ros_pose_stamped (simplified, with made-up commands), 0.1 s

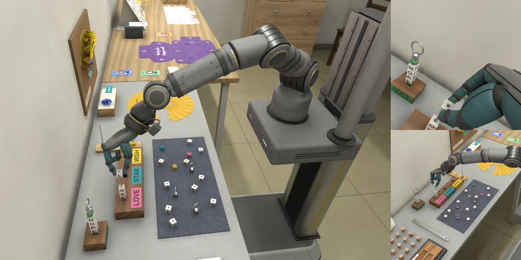R 637 272 131, -1 34 -94, 100 1 0, 5, tips 14 26 105, 13 48 106, 6 38 53. Camera 546 812 665, -15 -78 -60, -99 15 5
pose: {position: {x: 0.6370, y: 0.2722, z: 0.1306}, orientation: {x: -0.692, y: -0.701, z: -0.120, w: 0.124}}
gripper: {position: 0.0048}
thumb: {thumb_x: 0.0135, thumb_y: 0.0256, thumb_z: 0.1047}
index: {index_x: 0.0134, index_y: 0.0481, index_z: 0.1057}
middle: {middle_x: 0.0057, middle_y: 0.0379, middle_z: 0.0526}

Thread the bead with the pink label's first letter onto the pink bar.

pose: {position: {x: 0.6378, y: 0.2749, z: 0.1199}, orientation: {x: -0.692, y: -0.701, z: -0.119, w: 0.124}}
gripper: {position: 0.0000}
thumb: {thumb_x: 0.0149, thumb_y: 0.0367, thumb_z: 0.1016}
index: {index_x: 0.0154, index_y: 0.0363, index_z: 0.1016}
middle: {middle_x: 0.0057, middle_y: 0.0378, middle_z: 0.0524}
